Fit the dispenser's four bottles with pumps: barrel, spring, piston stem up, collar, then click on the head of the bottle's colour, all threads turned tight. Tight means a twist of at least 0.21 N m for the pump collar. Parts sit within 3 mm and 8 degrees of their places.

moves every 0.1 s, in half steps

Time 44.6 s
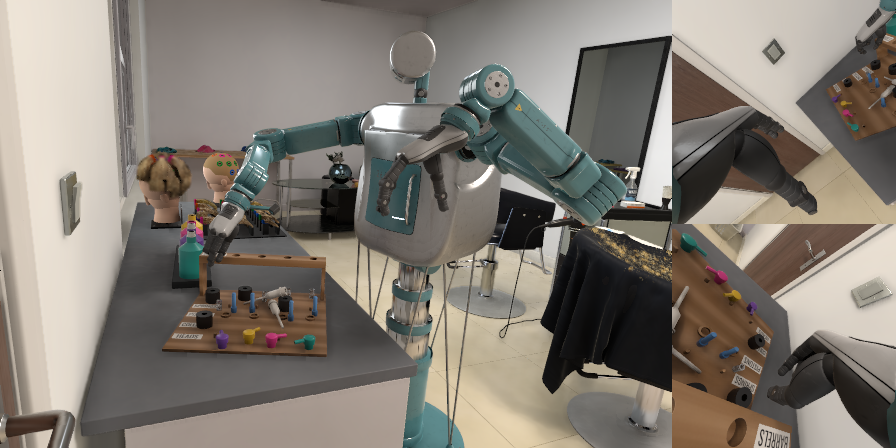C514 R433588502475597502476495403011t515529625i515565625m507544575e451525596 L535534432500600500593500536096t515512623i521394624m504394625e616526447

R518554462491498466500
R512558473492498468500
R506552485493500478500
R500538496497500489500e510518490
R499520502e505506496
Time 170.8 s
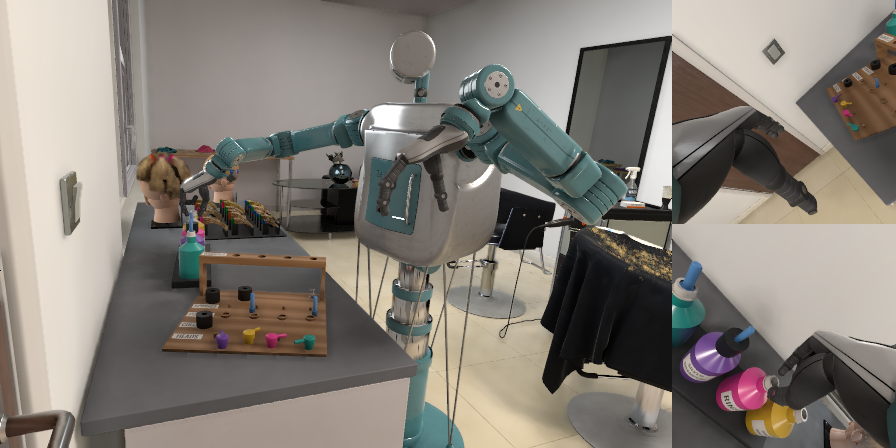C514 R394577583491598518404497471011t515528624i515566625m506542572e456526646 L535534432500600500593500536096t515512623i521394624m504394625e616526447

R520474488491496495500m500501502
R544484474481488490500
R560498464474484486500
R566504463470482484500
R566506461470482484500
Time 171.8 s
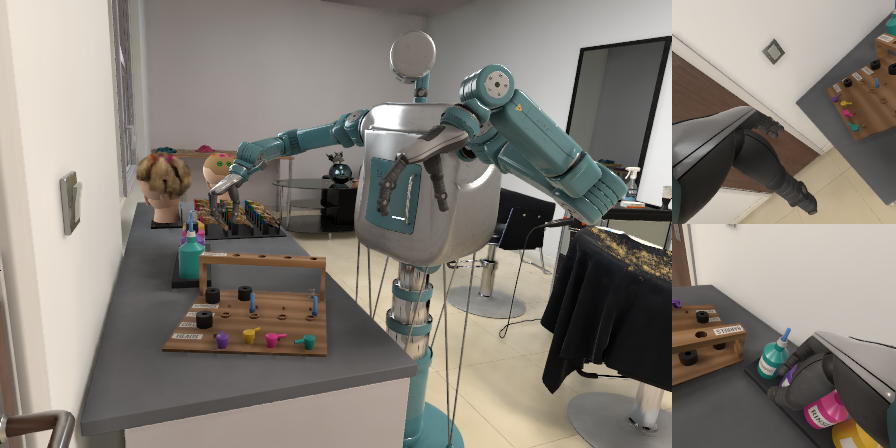C514 R426577561519594471416500445011t515528624i515566625m507543574e462524657 L535534432500600500593500536096t515512623i521394624m504394625e616526447

R562524461473482479500e504508502
R562528461472482476500e500512496
R560532460474482477500
R559536461475484475500
R557540462475484475500
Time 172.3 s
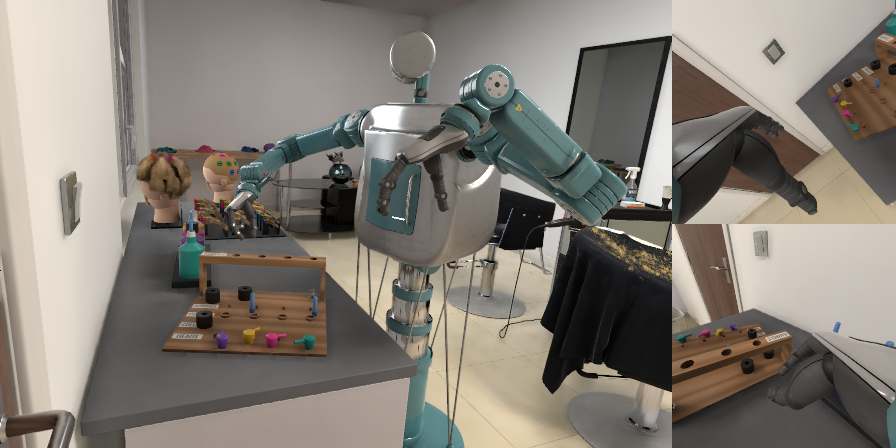C514 R443585550544577455426502432011t515528624i515566625m507543574e462529656 L535534432500600500593500536096t515512623i521394624m504394625e616526447

R554544463477484476500
R554546463477482474500
R554548463478482473500
R554548463478482473500
R554548463477482474500
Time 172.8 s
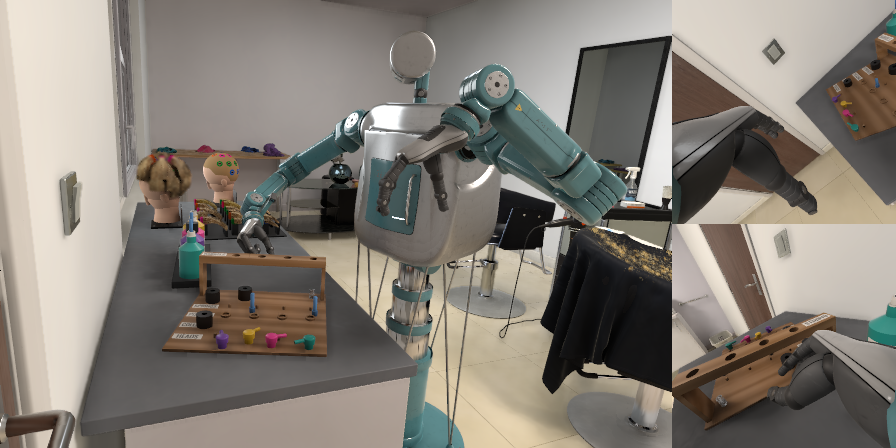C514 R457595541566556450438503422011t515528624i515566625m507543574e466547647 L535534432500600500593500536096t515512623i521394624m504394625e616526447

R555548461477482474500
R557550462477482474500
R559546461479484475500
R562542461482484474500
R557532465486486479500
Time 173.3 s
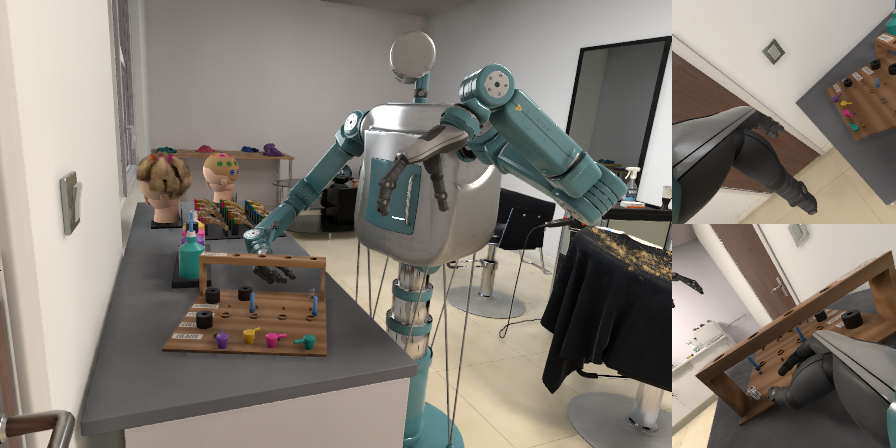C514 R475608529585525454453500412011t515528624i515566625m507543574e477566630 L535533432500600500593500536096t515512623i521394624m504394625e616526447

R544520474490492488500
R525510486
R512504495501500498500
hold
R500500500500500500500
hold
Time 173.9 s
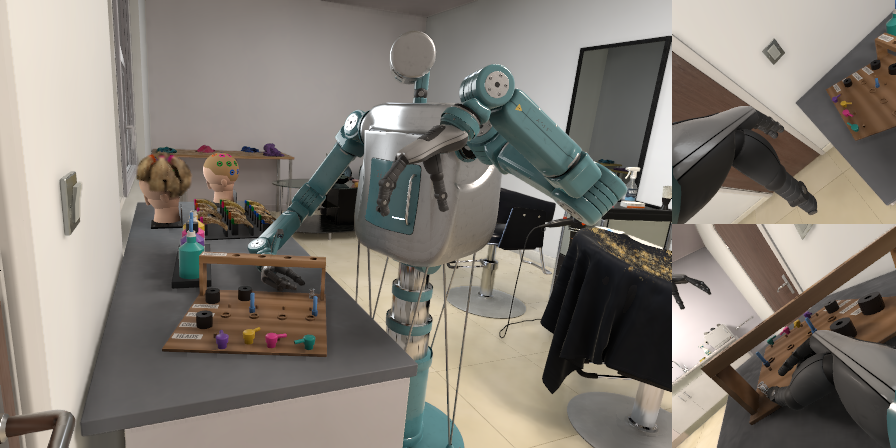C514 R480609526587521455454499411011t515528624i515566625m507543574e481570624 L535534432500600500593500536096t515512623i521394624m504394625e616526447

hold
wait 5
R511502492
R524504485
R535506482e506504494
R537506481t500503500i500497500e508506493
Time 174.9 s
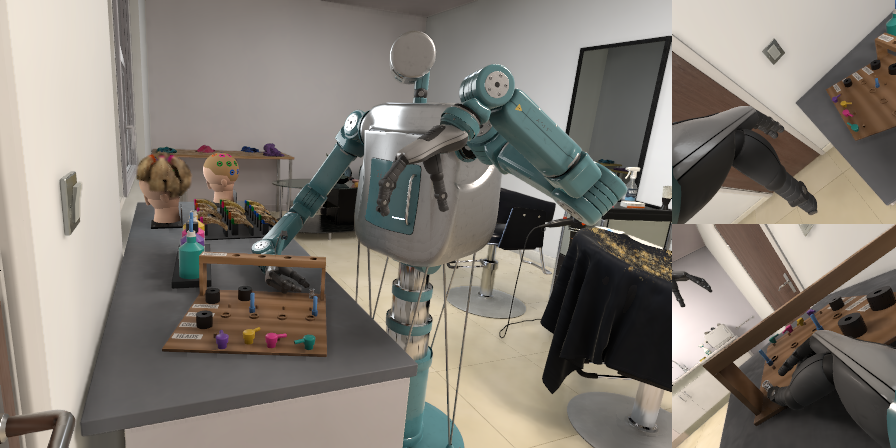C514 R484610524587521455454499411011t515528624i515566625m507543574e482571623 L535534432500600500593500536096t515512623i521394624m504394625e616526447

R532506483t500505500i500495500e510508494
R524506488i500495500
R513504493t500505500i501494500
Rt500504500i501494500
Rt500504500i501494500
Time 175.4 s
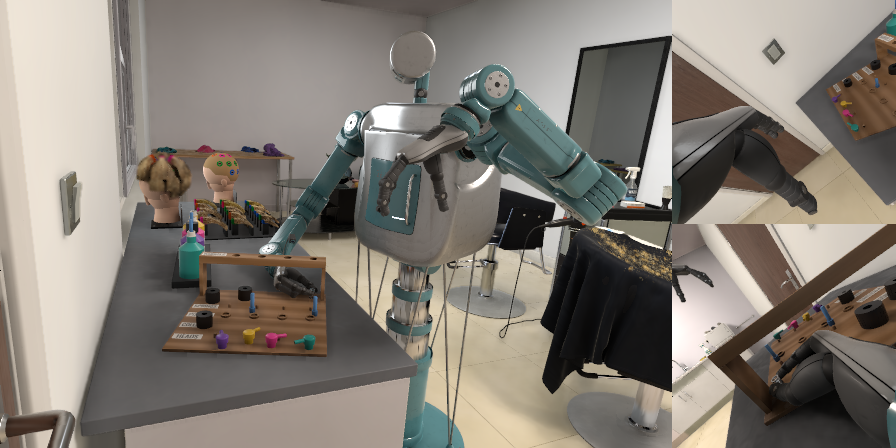C514 R489611521587521455454499411003t515534625i516559626m507543574e484572622 L535534432500600500593500536096t515512623i521394624m504394625e616526447

Rt500503499i500496499
Rt501507498i501493497m500500498
Rt501511496i502490495m500500497
Rm500500497
Rt501511497i502489497m500500497
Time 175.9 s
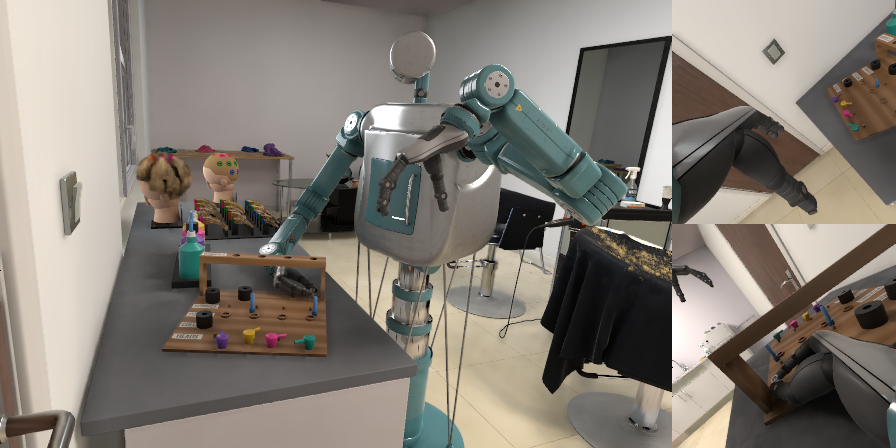C514 R489611521587521455454499411000t515535624i516557625m507543571e484572622 L535534432500600500593500536096t515512623i521394624m504394625e616526447

Rt501511497m500500497
Rm500500497
R500498500
R495490502m500500497
R487480507
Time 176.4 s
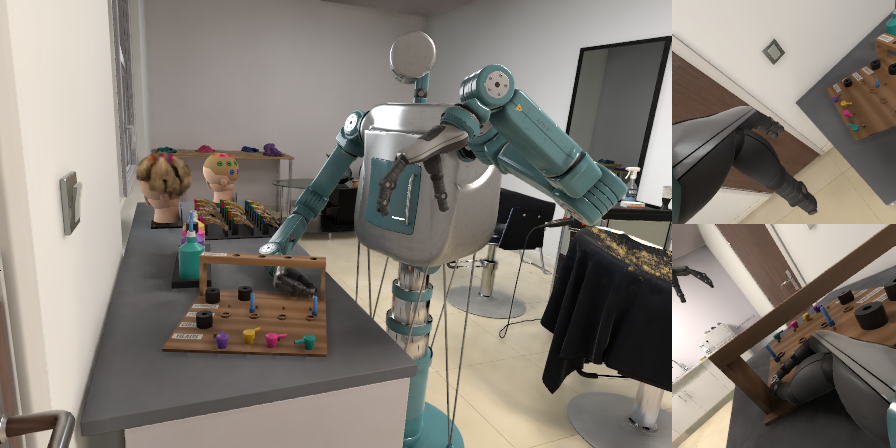C514 R489610521587521455454499411000t515535624i517557626m507543567e483572623 L535534432500600500593500536096t515512623i521394624m504394625e616526447

R467472523500504500500
R447468540503510499500m500500497
R436462552504516500500
R429456560504522500500
R427452563504524500500t502511497m500501499e481456578
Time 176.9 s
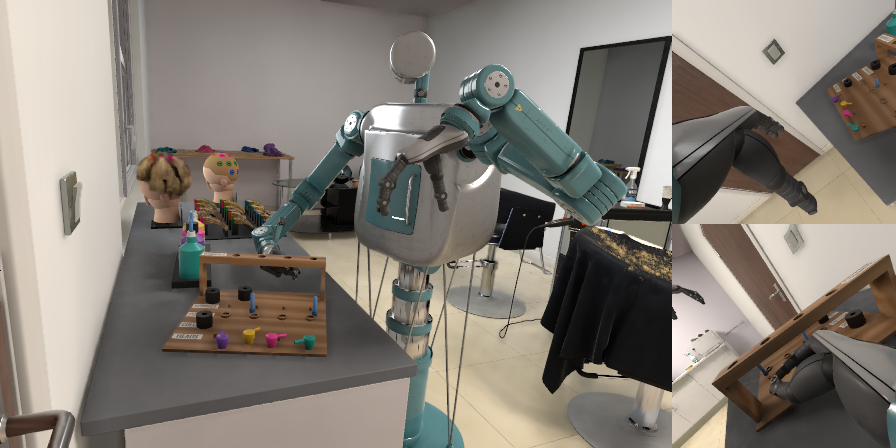C514 R475601532581523446445501417000t515535624i517557626m507543563e480566637 L535534432500600500593500536096t515512623i521394624m504394625e616526447

R427450563504522500500
R426450562506522501500
R426452562507524499500
R427452565505524498500e504458556
R427454565504522500500e507462551
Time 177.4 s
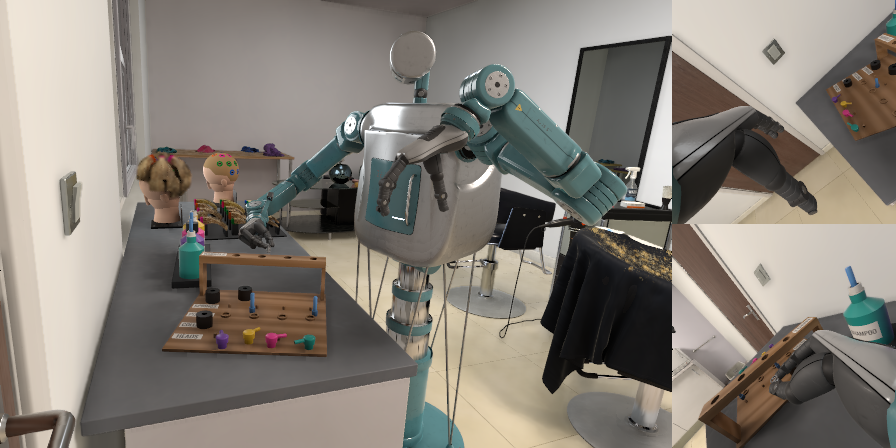C514 R456589547569526433429505430001t516535625i517557626m507544563e477553655 L535534432500600500593500536096t515512623i521394624m504394625e616526447

R425460564504522500500e510466544
R423462563505524498500e509466539
R423466568505524498500e511470535
R423470568505524498500e509474530
R421474567505524498500e508480523
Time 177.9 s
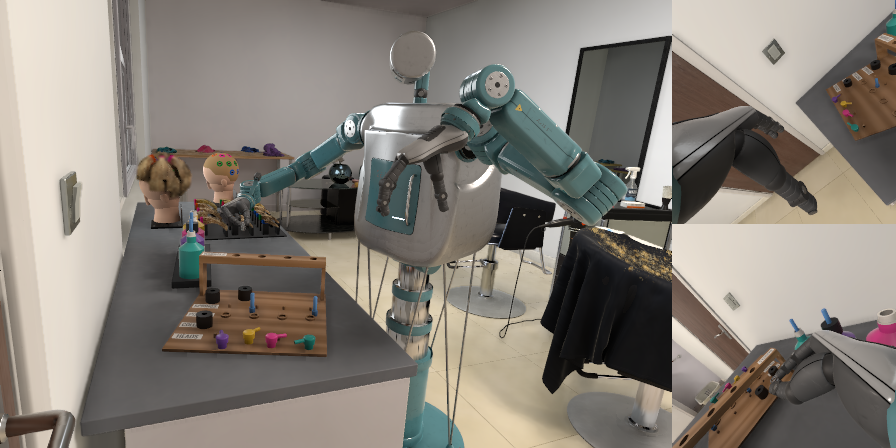C514 R433578566551530420415509449001t516535625i517557626m507544563e479544665 L535534432500600500593500536096t515512623i521394624m504394625e616526447

R419478566505524498500
R420482568505522498500
R420484568505522498500e501490507
R420488568505524498500e499494502
R420492568505524498500e491488500
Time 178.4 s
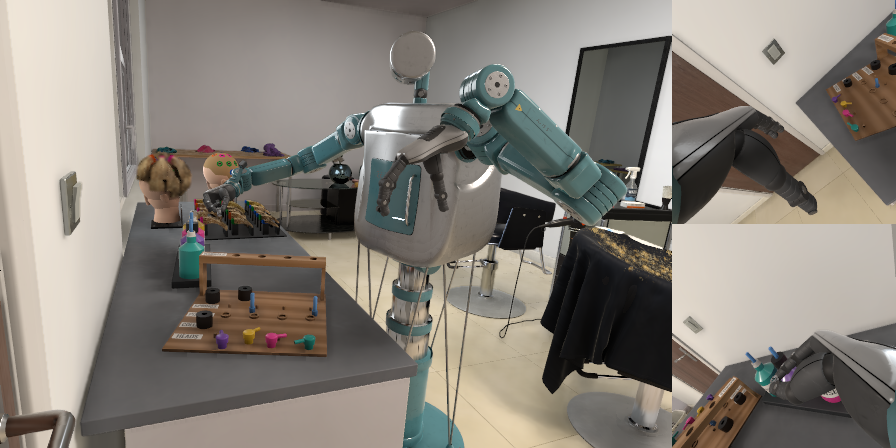C514 R411573585534534412406513469001t516535625i517557626m507544563e480540668 L535534432500600500593500536096t515512623i521394624m504394625e616526447

R418490567505524498500
R419492566505524498500
R423492563505522498500
R433494557505520498500
R454502539504514497500
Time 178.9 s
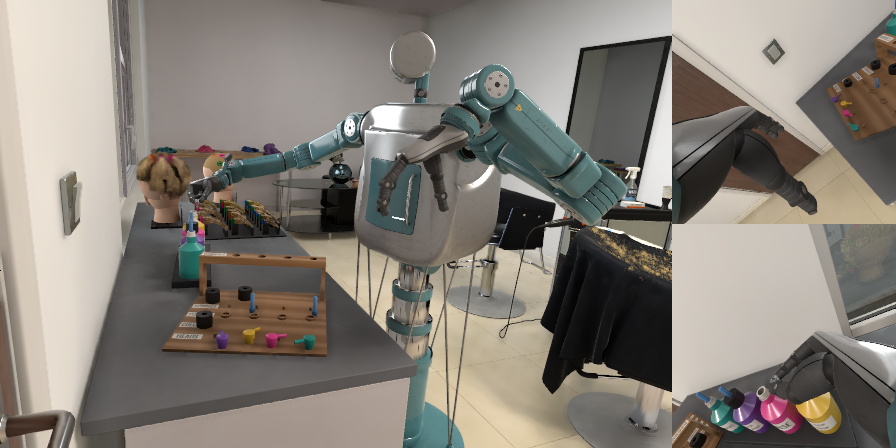C514 R392571601517537409402515487001t516535625i517557626m507544563e475537666 L535534432500600500593500536096t515512623i521394624m504394625e616526447

R473508522503508499500
R488508510
hold
hold
hold
hold
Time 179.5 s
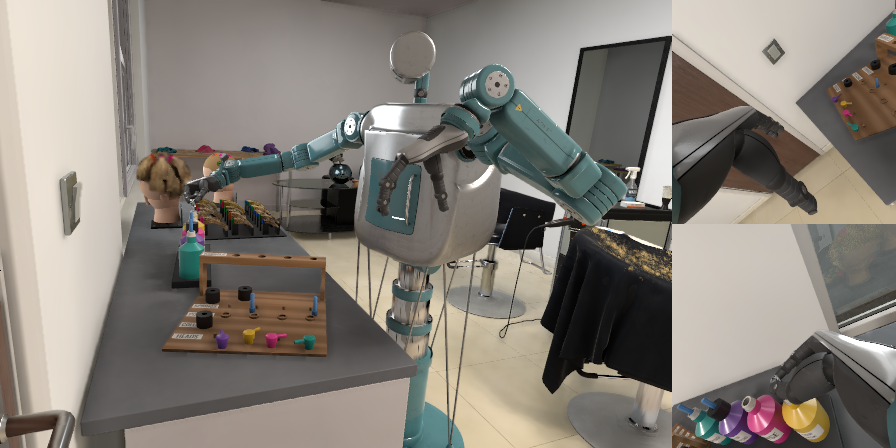C514 R387573605513538409402516493001t516535625i517557626m507544563e474538664 L535534432500600500593500536096t515512623i521394624m504394625e616526447

R501508498492504498500
R501516498487506495500
R502518501
R500512500
R500510500
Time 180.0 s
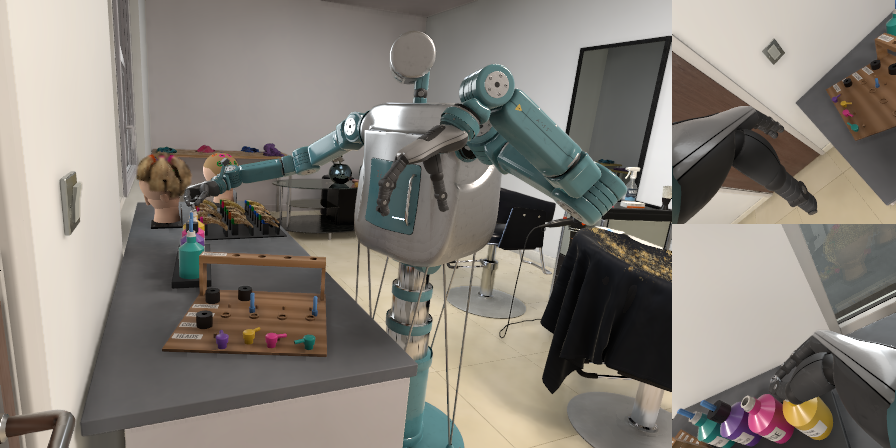C514 R387575605511532406402518494001t516535625i517557626m507544563e475541663 L535534432500600500593500536096t515512623i521394624m504394625e616526447

R500510500
R498508499
R497504496
R497502494
R497502496497500501500
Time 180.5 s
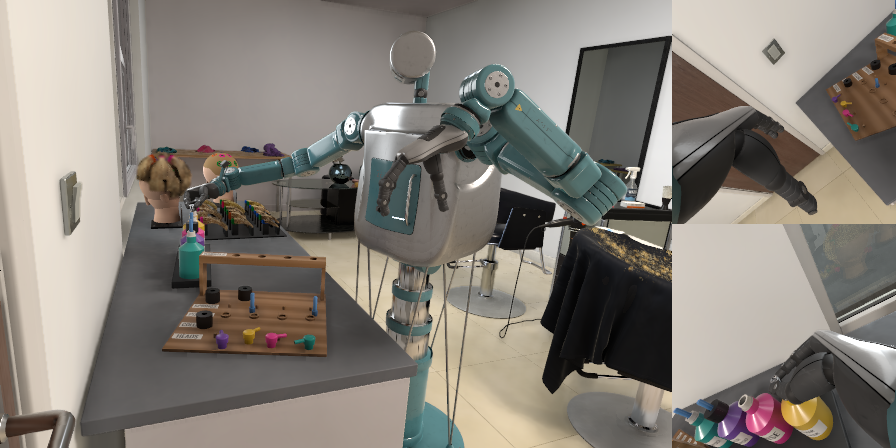C514 R386577605511533406402518494001t516535625i517557626m507544563e474543661 L535534432500600500593500536096t515512623i521394624m504394625e616526447

R499504502487500507500
R503508506476500515500
R505510507472500519500
R505510507472500519500
R503506504483500511500
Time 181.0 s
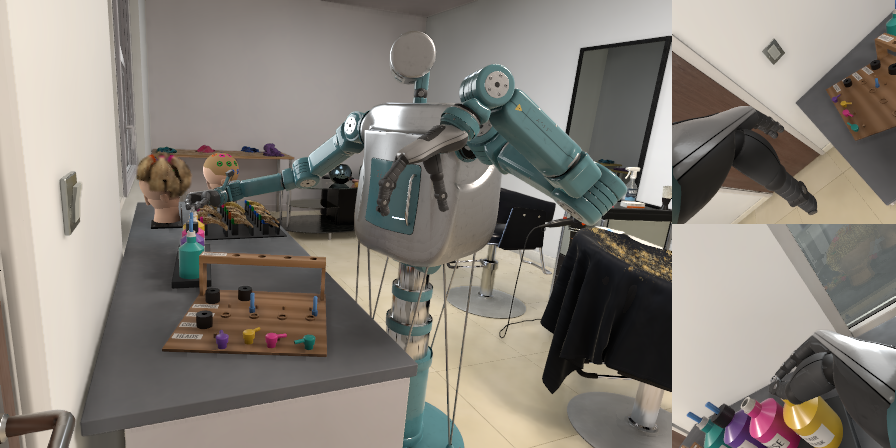C514 R387578606508515402400504492001t516535625i517557626m507544563e475552654 L535534432500600500593500536096t515512623i521394624m504394625e616526447

R501502498494500503500
R500500500
hold
R500500500t503511496m500501500
hold
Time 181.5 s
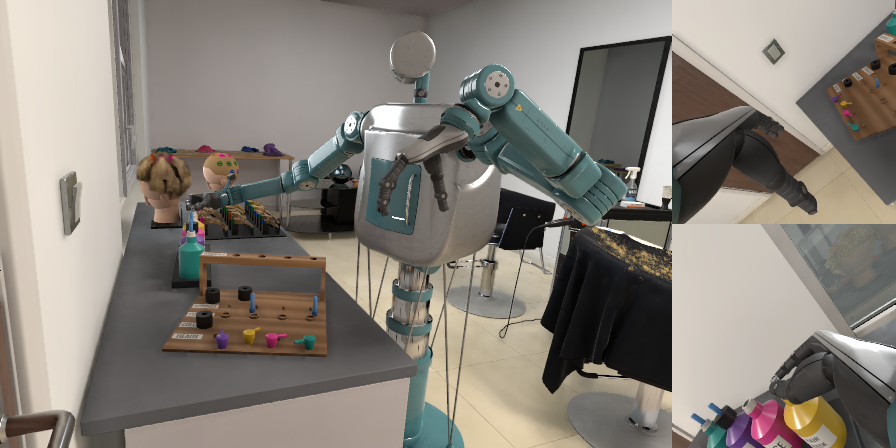C514 R387579606508512401400502492001t516535625i517557626m507545563e475553652 L535534432500600500593500536096t515512623i521394624m504394625e616526447

R500504500
R500508500
R500506500
hold
Rt500510497
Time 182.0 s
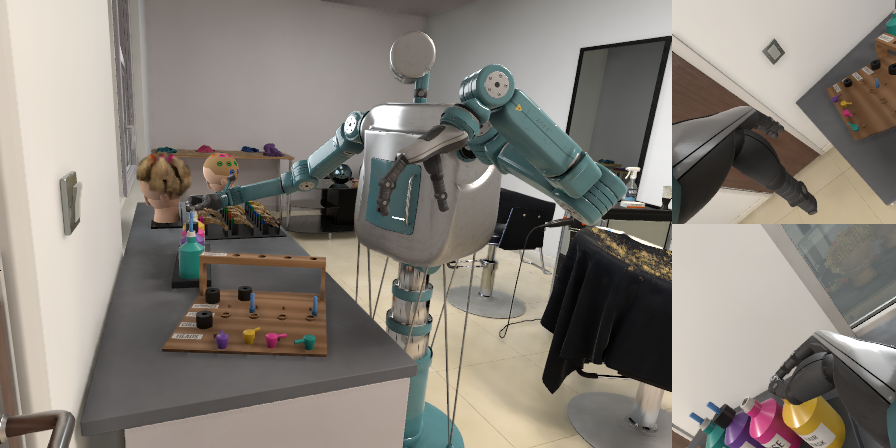C514 R387580606508512401400502492001t517535624i517557626m507545563e475554651 L535534432500600500593500536096t515512623i521394624m504394625e616526447

hold
Rt500508498i501492497
Rt500503499i500497499
Rt501500500i500501500
Rt501499500i500501500
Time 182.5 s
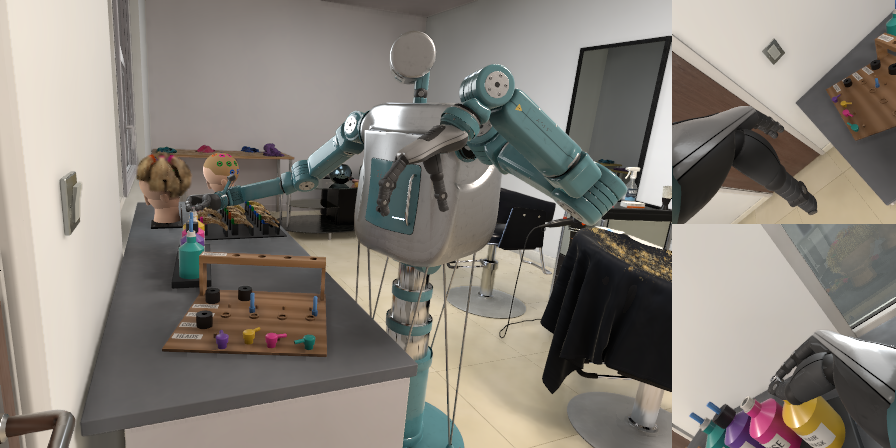C514 R387580606508513401400502492003t517534624i516558626m507545563e475554651 L535534432500600500593500536096t515512623i521394624m504394625e616526447

Rt501498500i500502500
Rt500498500i500502500
Rt499495500i499507500m500499502
Rm500501504
Rt498497500m500500505
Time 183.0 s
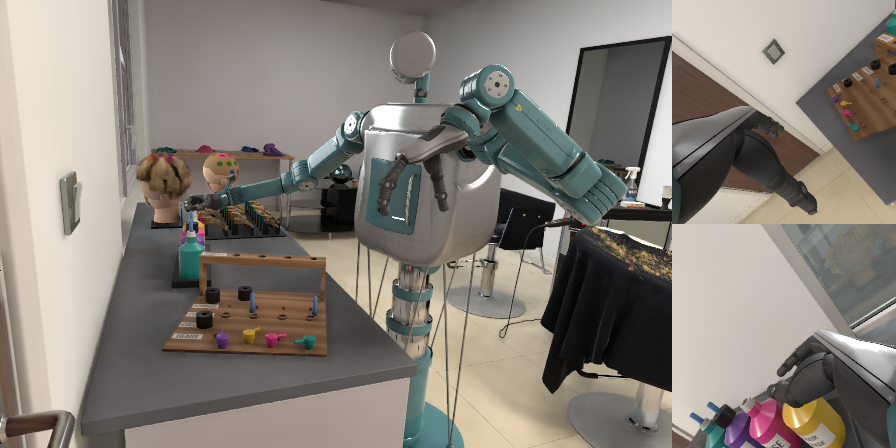C514 R387580606508513401400502492011t517529625i516565626m507545565e475554651 L535534432500600500593500536096t515512623i521394624m504394625e616526447

Ri500501500m500497505
Rm500497505
Ri500499499m499499505
Rm499501504
Rm500500502
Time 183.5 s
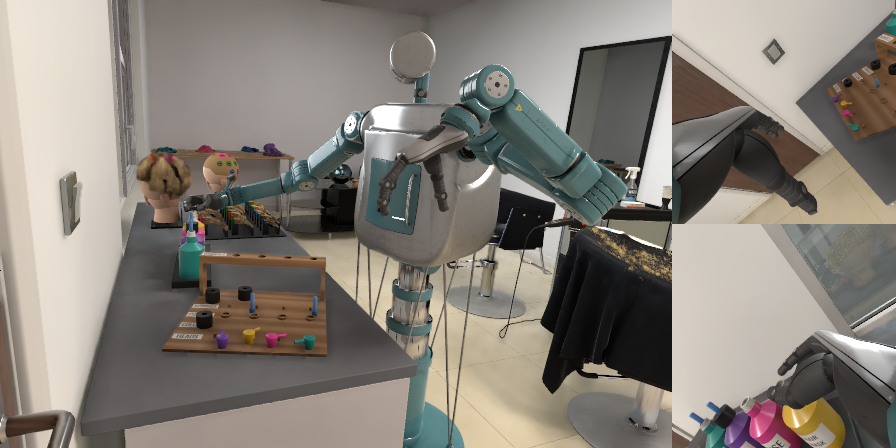C514 R387580606508513401400502492011t515528625i516565626m506543572e475554651 L535534432500600500593500536096t515512623i521394624m504394625e616526447

Rm500501502
hold
hold
R501486498500498500500
R508470493502496501500t500502500i500498500
R529464472509492505500t500504499m500500499
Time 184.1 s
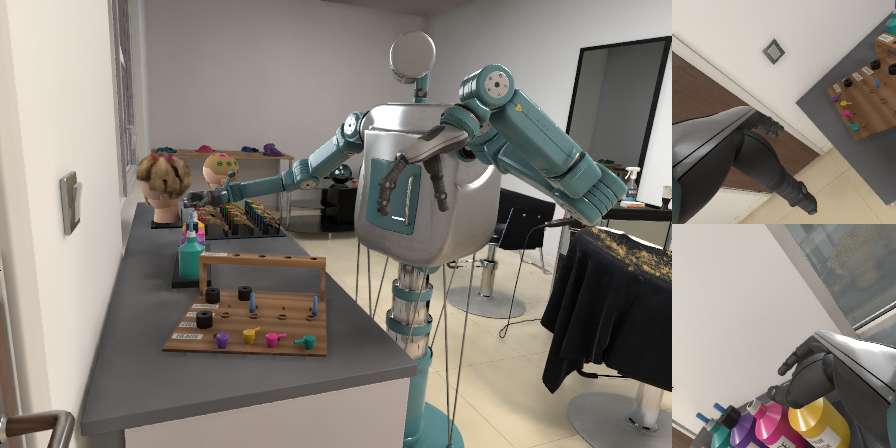C514 R388576605509513401400502491011t515529625i516565625m506544575e476553654 L535534432500600500593500536096t515512623i521394624m504394625e616526447

R551468448518486509500t500508498i500494499m500500497
R564470432522480510500t500501500i499500500m500499500
R570474424524478511500t500503499i500497499m500499500
R575474420526478511500t500496501i500502501m500500502
R575474420525476513500
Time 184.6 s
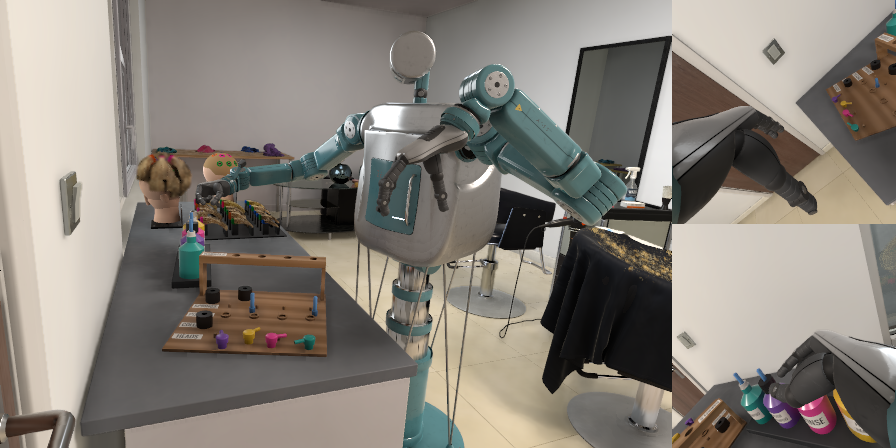C514 R406569585525537410404496472006t516532624i516563625m506543574e482546665 L535534432500600500593500536096t515512623i521394624m504394625e616526447

R574474422525476513500e480436525
R574474422526476511500
R575478420525476513500
R576484418525478513500
R575488420524478515500
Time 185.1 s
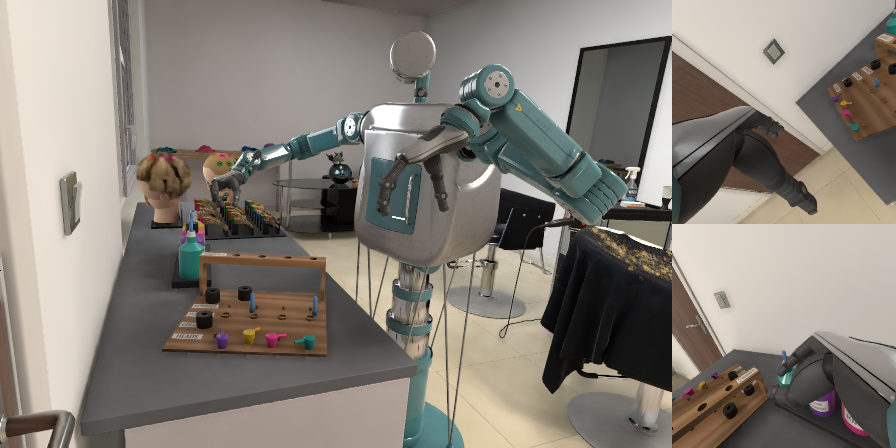C514 R425565566536558426412495453009t515530624i516564626m506544575e474528669 L535534432500600500593500536096t515512623i521394624m504394625e616526447

R577492421521476516500
R577498419521476516500
R576504418522478519500
R575510420521480520500
R575514420520478522500
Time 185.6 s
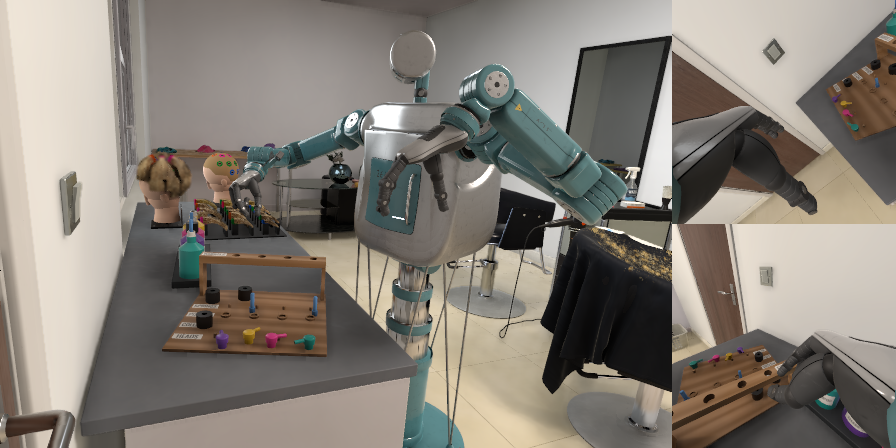C514 R448566543538578450426493433009t515530624i516564626m506544575e466536656 L535534432500600500593500536096t515512623i521394624m504394625e616526447

R574520422517478523500
R574524422517478523500
R576530423517478523500
R576534423515478524500
R574540426515478524500
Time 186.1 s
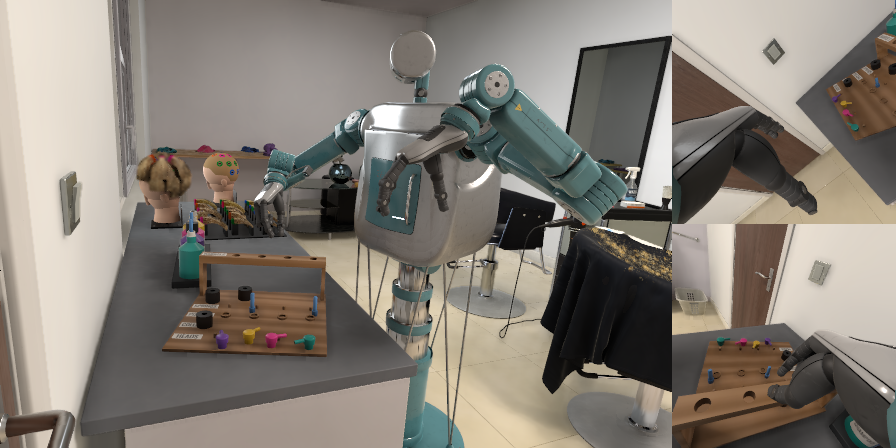C514 R465574525529591469442491419009t515530624i516564626m506544575e462550631 L535534432500600500593500536096t515512623i521394624m504394625e616526447

R574540426514478525500
R574540426514478525500
R575540427515476524500
R575540427515478524500
R573542428515478524500
